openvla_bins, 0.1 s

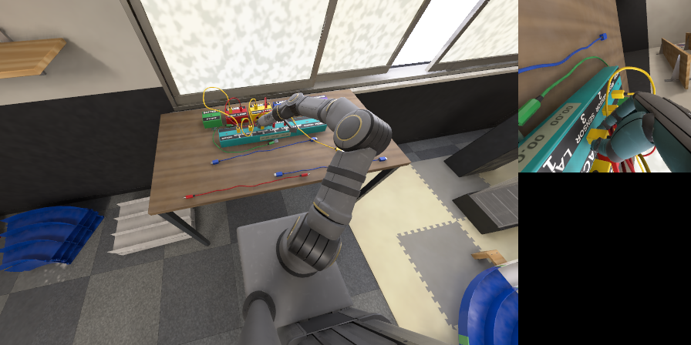R 16 -213 800, -13 1 99, -98 17 -13, 2, tips 10 29 104, 13 50 106, 5 37 53. Base. Camera 626, 0 -53 -85

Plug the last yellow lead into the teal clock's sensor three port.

128 128 128 128 128 128 0 128 128 128 128 128 128 128 128 128 128 128 128
